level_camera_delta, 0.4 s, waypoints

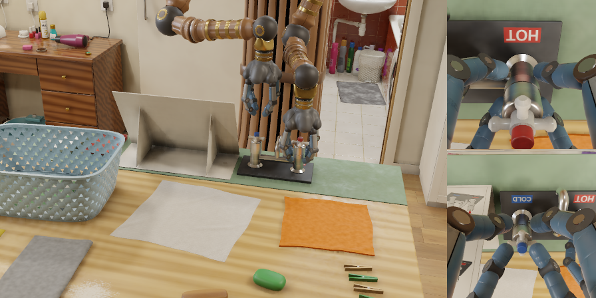R 145 699 1741, 0 100 0, 54 0 -84, 36, tips 0 -28 179, 28 0 179, 0 28 179, -28 0 179. L 278 827 1646, 0 100 0, 83 0 55, 47, tips 0 33 179, 34 0 179, 0 -34 179, -34 0 179. Base. Camera 899, 1 44 90, 100 -2 0

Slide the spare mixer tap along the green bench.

R500500500501500500501t500500500i500500501m500500501r500500500 L503499499500499500490t500495500i494500500m500506500r506500500 B500500500
